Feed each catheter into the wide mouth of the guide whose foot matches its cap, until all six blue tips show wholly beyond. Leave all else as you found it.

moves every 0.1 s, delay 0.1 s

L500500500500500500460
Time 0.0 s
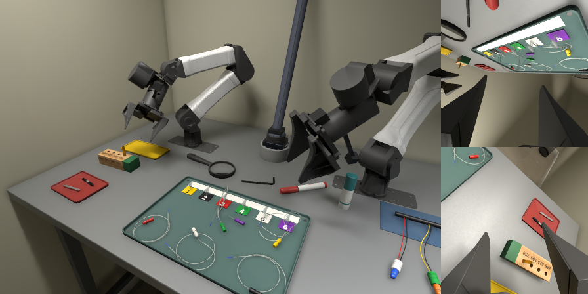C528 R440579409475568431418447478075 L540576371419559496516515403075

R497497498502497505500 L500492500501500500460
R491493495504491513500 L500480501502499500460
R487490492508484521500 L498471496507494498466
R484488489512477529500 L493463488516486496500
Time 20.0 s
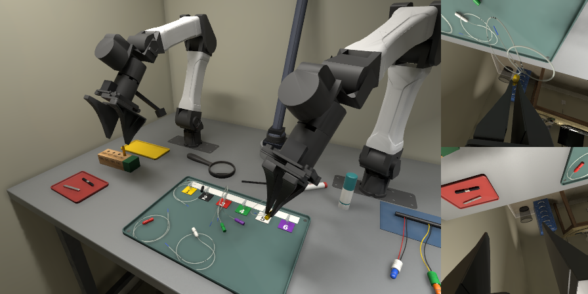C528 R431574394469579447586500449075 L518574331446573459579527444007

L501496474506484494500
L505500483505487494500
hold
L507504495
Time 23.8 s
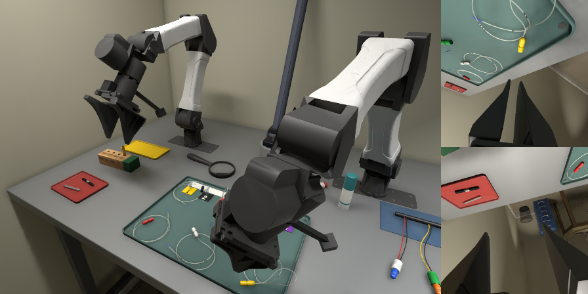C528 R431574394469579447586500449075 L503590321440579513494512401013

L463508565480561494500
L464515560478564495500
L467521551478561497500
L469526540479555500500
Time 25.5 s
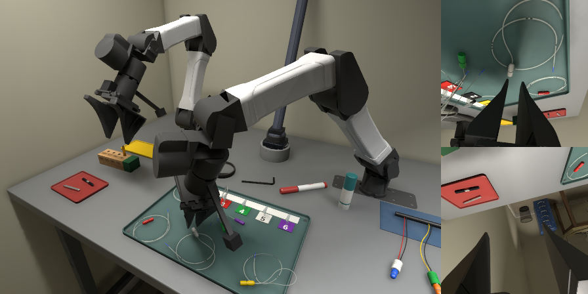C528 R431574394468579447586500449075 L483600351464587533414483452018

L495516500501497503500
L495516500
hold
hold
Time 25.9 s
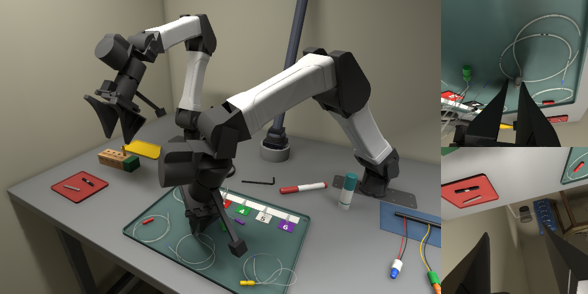C528 R431574394468579447586500449075 L485604352464587533415484450018

L495515500501500502497
L495515500501500502496
hold
L495515500501500502497
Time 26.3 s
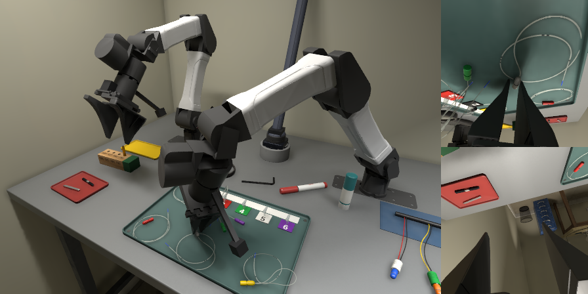C528 R431574394468579447586500449075 L485604352464587533416484449014

hold
L495514500500500502497
hold
L497514500501500501497
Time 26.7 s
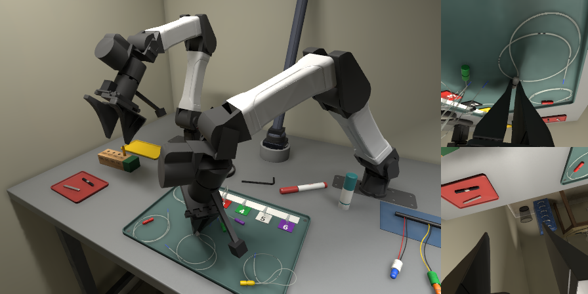C528 R431574394468579447586500449075 L484604352463587533416483449008

hold
hold
L501515501501500499500
hold
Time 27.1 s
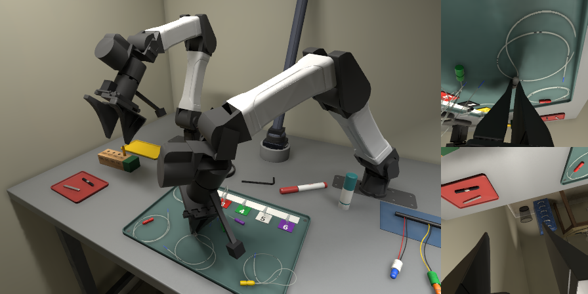C528 R431574394468579447586500449075 L483604352461586533416481449007

hold
L500487500500501502500
L499460499499501506500
L499437499498501508500
L499417500498502509500
L498397500497502511500
L502391502497501511500
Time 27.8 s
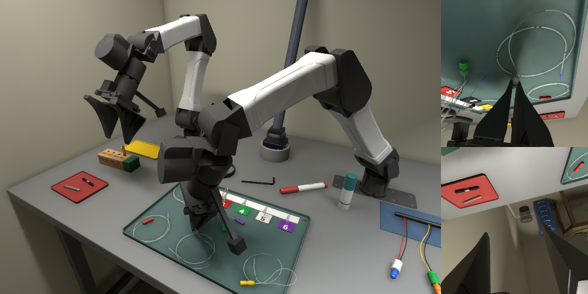C528 R431574394468579447586500449075 L484599351461586533416481449007

L520406507498496506500
L540429514500490499500
L555454518502482495500
L564473518503474495500
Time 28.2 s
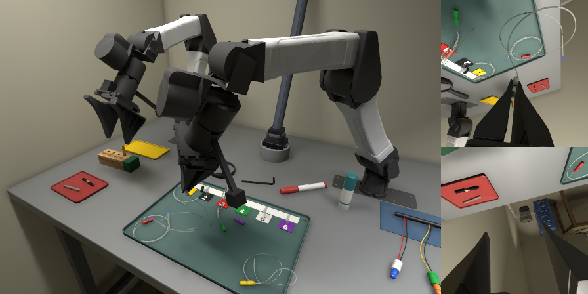C528 R431574394468579447586500449075 L482572351450582528420469449007

L573489520504469494500
L572495519503465497500
L568497517502463500500
L564498515501462502500
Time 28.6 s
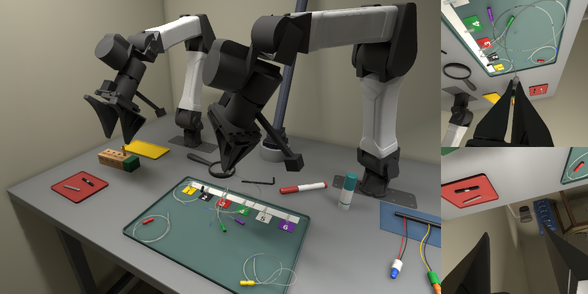C528 R431574394468579447586500449075 L504567358452585521431478431007

L559503512501463504500
L552512510501466505500
L536526506501473505500
L519539501501481504500
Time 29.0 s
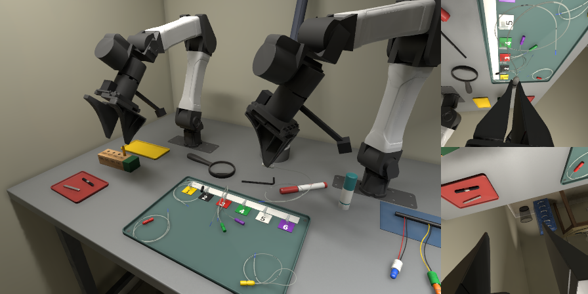C528 R431574394468579447586500449075 L525568363449586508455481413007

L502550497500488502500
L492556494500492502500
L489555493499495503500
L487555493
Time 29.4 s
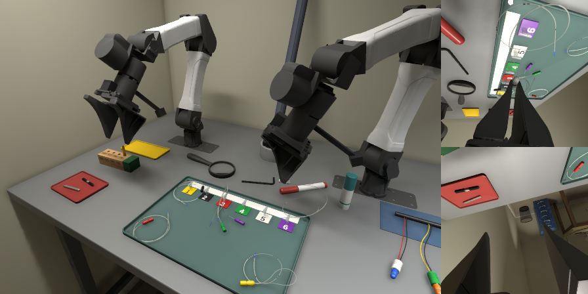C528 R431574394468579447586500449075 L533582365450587503467484407007

L488552495
L489545496
L488534496
L489524496
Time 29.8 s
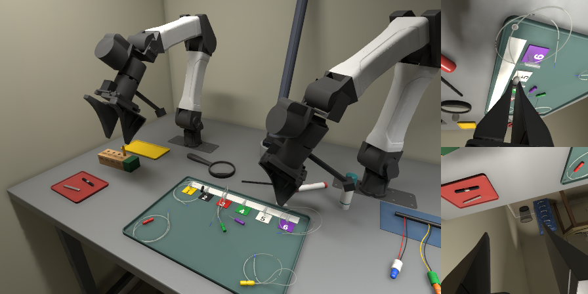C528 R431574394468579447586500449075 L532597365451587503468485406007

hold
L491508496498498503506
L494506497498499502500
hold
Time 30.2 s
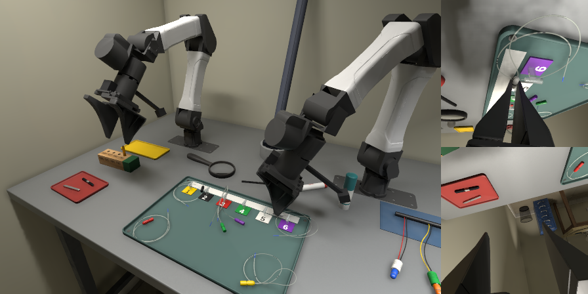C528 R431574394468579447586500449075 L530602364448586502469483406013

hold
L499506499
hold
hold
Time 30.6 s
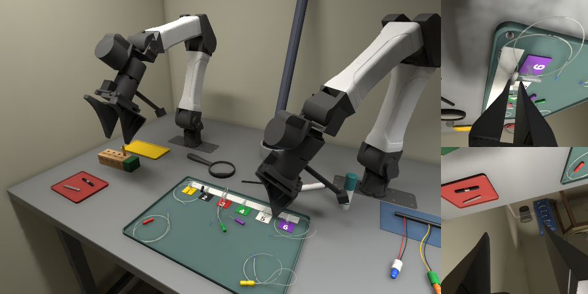C528 R431574394468579447586500449075 L530602364447585501469482406013

hold
L498487499499499501500
L497469498
L497450499499501502500
L493435499499504502500
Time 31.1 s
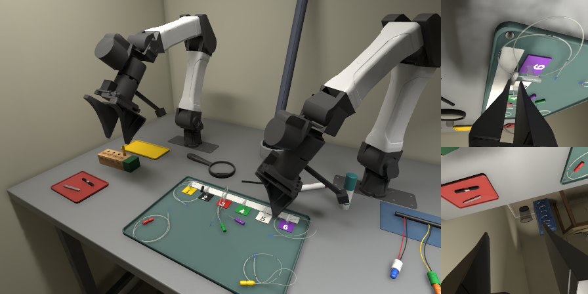C528 R431574394468579447586500449075 L530602364448585501469483406013

L480441497502509499500
L470464496506515492505
L458490495511521487500
L452515495515525483500
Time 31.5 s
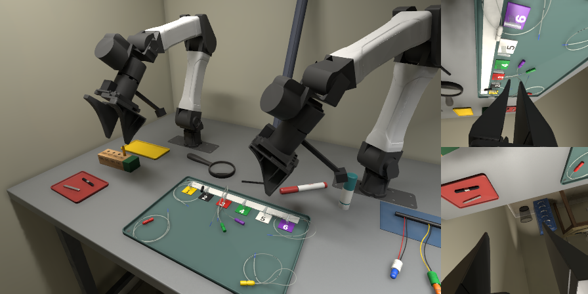C528 R431574394468579447586500449075 L522583361443582502467479408018

L463537497514522485500
L477549500512518490500
L494549505
L501542506
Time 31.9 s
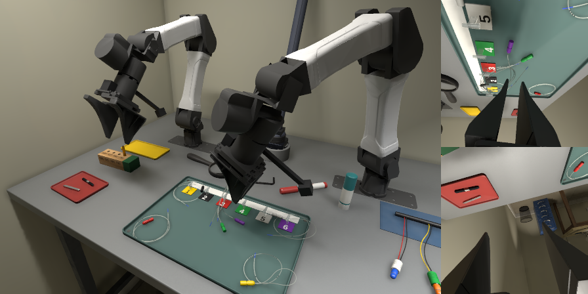C528 R431574394468579447586500449075 L506589358455587519449492414018

L501529504
hold
hold
hold
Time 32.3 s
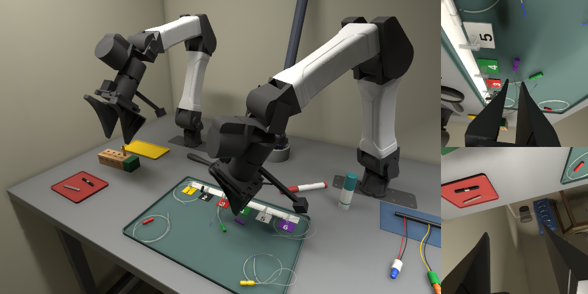C528 R431574394468579447586500449075 L507597360460588525444498417018

hold
hold
L500511499
hold
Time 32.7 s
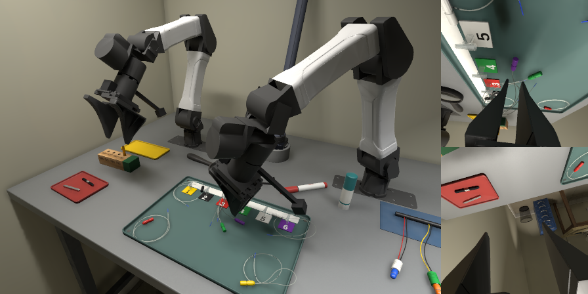C528 R431574394468579447586500449075 L507597360459588525444497417018

L501512499
L502517499503498499500
L503524500504496498500
L504528500
L504530501504496498500
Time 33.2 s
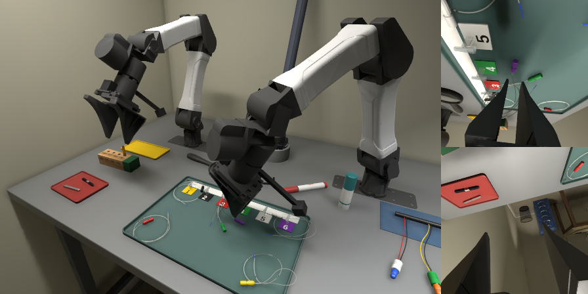C528 R431574394468579447586500449075 L507599360459588525444498417018

hold
hold
hold
L498510499
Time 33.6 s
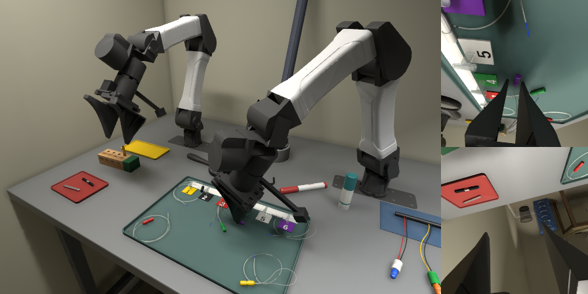C528 R431574394468579447586500449075 L508604360460588526445500416018

L500510500503498500497
L501511500503498500496
L501511500503498499497
hold
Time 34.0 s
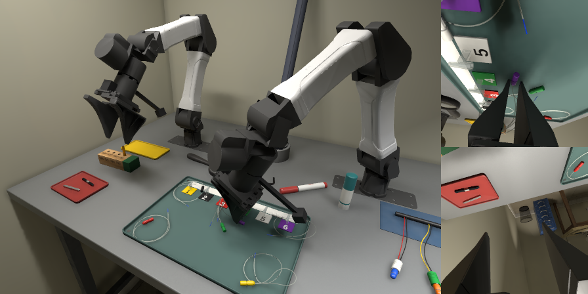C528 R431574394468579447586500449075 L507603360459587526445499416012

L501510500503498499497
hold
L501510500502498499497
hold
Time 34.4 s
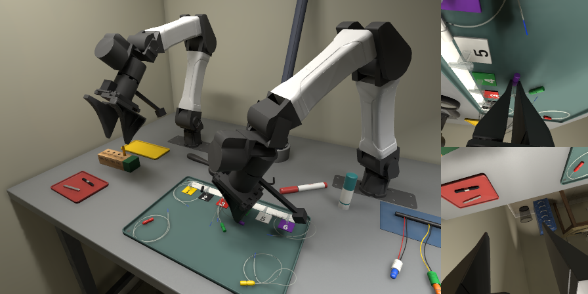C528 R431574394468579447586500449075 L508604360459587526446499416007

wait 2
L500490500502499501500
L498473498501499502500
L497470492502500500500
L494471483502500499500
L490475471501499499500
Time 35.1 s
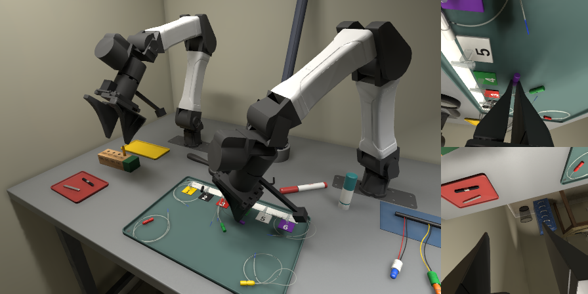C528 R431574394468579447586500449075 L508602360459588526446500416007

L492486462501498498500
L500499459503496495500
L508504459503494494500
L516498458502489496500
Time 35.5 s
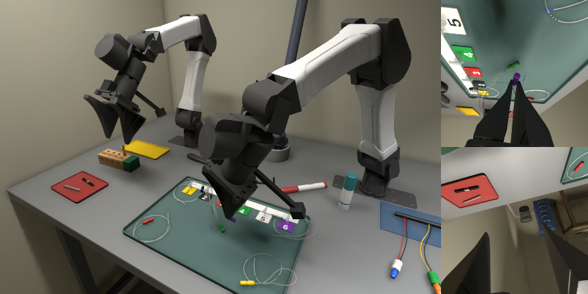C528 R431574394468579447586500449075 L502593349455586523449496414007

L521490458499485500500
L522489463499484501500
L520489470499486501500
L515490480498489501500
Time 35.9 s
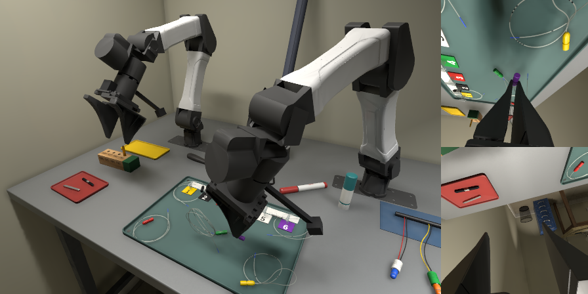C528 R431574394468579447586500449075 L507593337455587518459498409007

L509490489
hold
hold
hold
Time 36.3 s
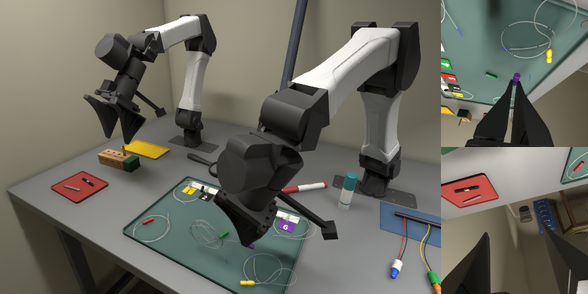C528 R431574394468579447586500449075 L510593333454587516465499406007

hold
hold
hold
R507503497507492504460 L503488494500499508500
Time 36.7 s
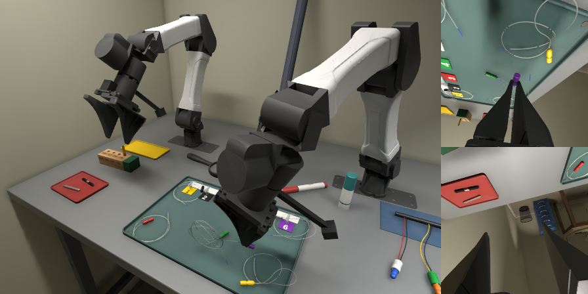C528 R431574394468579447586500449075 L510593333454587516466499406007

R516506491511484507460 L504486491502499514500
R528509482516474511460 L507483487505498520500
R535510476520466515466 L507479484507498525500
R539509472522460520500 L506477483507498529500
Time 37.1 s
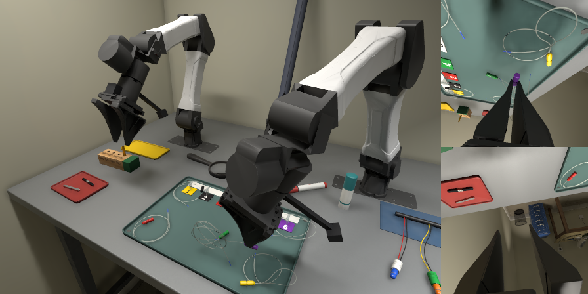C528 R436576391472581448591505459035 L512593332450585517468501405007

R541510469524454523500 L504476486506499531500
R543510469525450526500 L502478489504500530500
R543511469526447527500 L499478491502501527500
R542512471525445528500 L494479493500502522500
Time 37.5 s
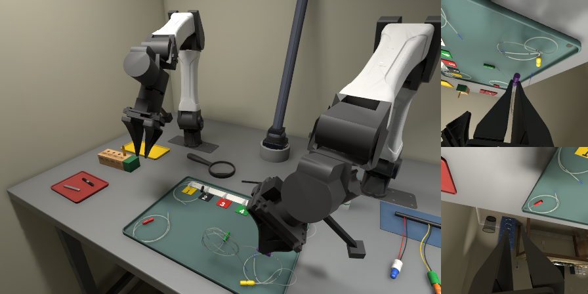C528 R451579381480586453597524502018 L518591327434572521473504404007

R542512471525444528500 L492481495
R541511472524443528500
R540511471524442528500
R540510469523440528500
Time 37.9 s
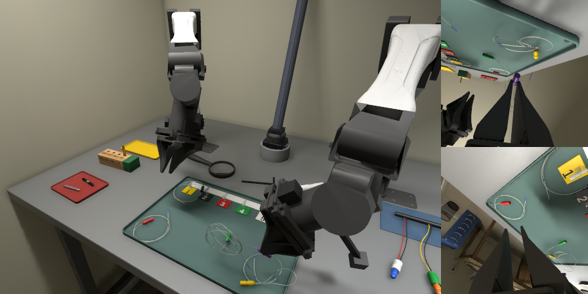C528 R466584371483591462575537555018 L517589326425561523473503404007

R539510469523440528500
R540511469523439528500
R541512469523439528500
R542513470523438527500
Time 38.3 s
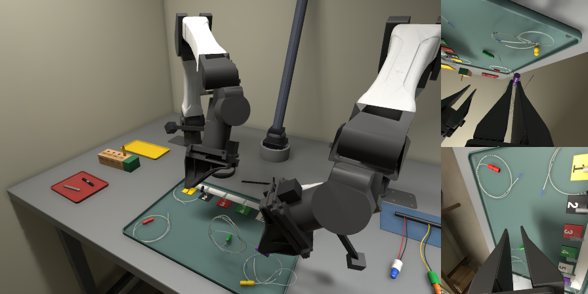C528 R480587361481593469526536590018 L516589326424560524472502404007

R541513471522439527500
R538512473522441526500
R534513475520446525500
R526519480516456521500
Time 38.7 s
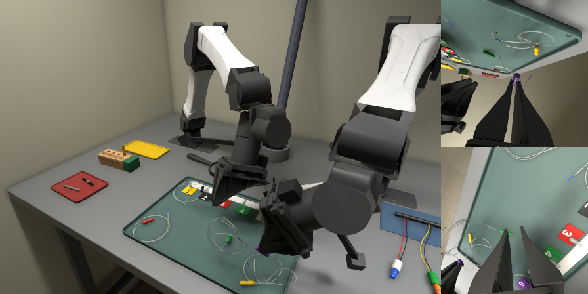C528 R494591352477594473469519593018 L516589326424560524472502404007

R517524487512467517500
R507522493509478512500
R502516495
hold
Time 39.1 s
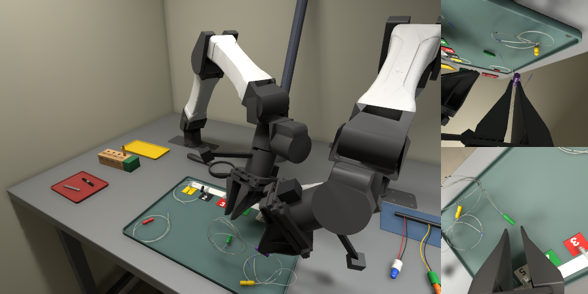C528 R501596348473593476438502578018 L516589326424560524472502404007

hold
hold
hold
hold
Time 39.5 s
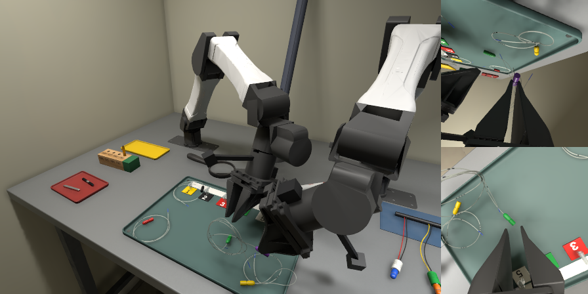C528 R502596347472593476434500575018 L516589326424560524472502404007

hold
hold
hold
hold
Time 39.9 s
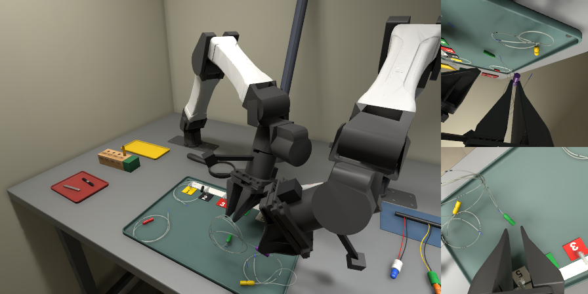C528 R502596347472593476433499575018 L516589326424560524472502404007

hold
R501498498497505495500
R502490499494513486500
R502488500492522476500
